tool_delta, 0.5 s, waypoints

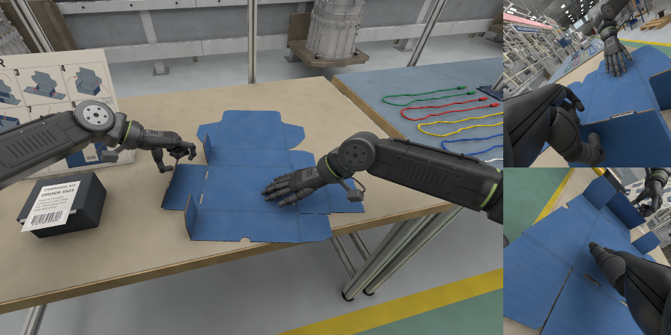R 121 481 356, 4 100 2, -99 3 15, 26, tips 46 87 62, 23 121 81, 4 131 82, -14 122 82, -34 104 70. L -173 409 420, 31 95 -4, -88 27 -39, 25, tips 15 -15 89, 13 -67 91, 5 -36 62, -8 -34 56, -18 -33 50. Base. Head 0 45. Camera 472, 0 70 71, 100 0 0

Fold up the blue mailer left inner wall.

R501496517512502499485t501500500i499495505m501471523r500497503l500500500 L510470558501500500504t498504500i500500500m500500499r500500499l500500500 B500500500
